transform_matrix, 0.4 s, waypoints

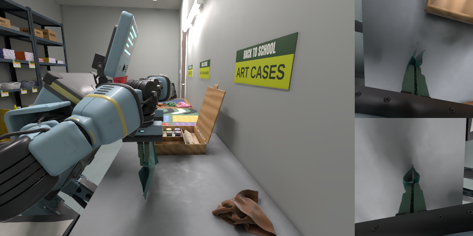R 383 -281 139, 1 6 -100, -100 -9 -1, 3. L 364 -77 138, 1 -4 -100, 99 10 1, 2. Base. Camera 495 -791 398, -3 97 -23, 100 3 2
right matrix: 0.095 -0.995 0.006 0.383 -0.993 -0.095 0.063 -0.281 -0.063 -0.012 -0.998 0.139; gripper: 0.003
left matrix: -0.100 0.995 0.010 0.364 0.994 0.100 -0.041 -0.077 -0.042 0.006 -0.999 0.138; gripper: 0.002
base: 0.000 0.000 0.000

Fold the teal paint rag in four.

right matrix: 0.095 -0.995 0.005 0.381 -0.994 -0.094 0.063 -0.279 -0.062 -0.011 -0.998 0.147; gripper: 0.006
left matrix: -0.101 0.995 0.008 0.362 0.994 0.101 -0.040 -0.075 -0.040 0.004 -0.999 0.146; gripper: 0.000
